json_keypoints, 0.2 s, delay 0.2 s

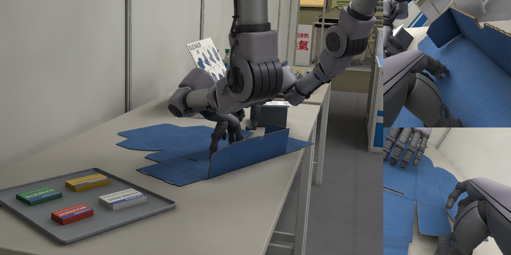R 496 -130 844, 4 32 -95, 12 94 32, 30, tips 14 15 109, 24 76 110, 5 44 74, -11 40 66, -27 38 59. L 326 33 836, 2 -2 -100, -25 97 -2, 94, tips 15 6 124, 26 -102 125, 5 -102 125, -16 -102 122, -39 -99 104. Base. Camera -808 824 1242, 83 -50 -24, -51 -86 3
{"right": {"points": [491.2, -167.7, 958.2, 492.8, -153.3, 836.5, 499.0, -106.5, 852.3], "thumb": [14.3, 15.1, 109.1], "index": [23.6, 76.0, 109.6], "middle": [5.0, 43.7, 74.1], "ring": [-11.3, 39.8, 65.7], "little": [-27.1, 37.9, 59.1]}, "left": {"points": [323.9, 35.6, 956.0, 312.3, 88.6, 834.8, 340.2, -21.6, 837.3], "thumb": [15.1, 6.3, 123.5], "index": [25.6, -102.3, 125.5], "middle": [5.0, -102.4, 125.2], "ring": [-15.8, -102.4, 121.7], "little": [-39.1, -99.0, 104.2]}, "base": [0.0, 0.0, 0.000]}

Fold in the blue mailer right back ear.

{"right": {"points": [486.5, -143.5, 987.6, 485.8, -134.0, 865.6, 485.2, -88.3, 878.4], "thumb": [15.1, 17.3, 108.3], "index": [23.5, 75.6, 109.5], "ring": [-11.4, 39.8, 65.8], "little": [-27.2, 38.0, 58.4]}, "left": {"points": [323.1, 36.8, 955.0, 312.1, 87.8, 833.4, 339.5, -20.2, 836.7], "thumb": [14.4, 4.5, 123.7], "index": [25.6, -102.4, 125.8], "middle": [5.0, -101.8, 125.4], "ring": [-16.1, -102.3, 121.7], "little": [-38.7, -99.0, 104.2]}, "base": [-0.1, 0.0, 0.000]}
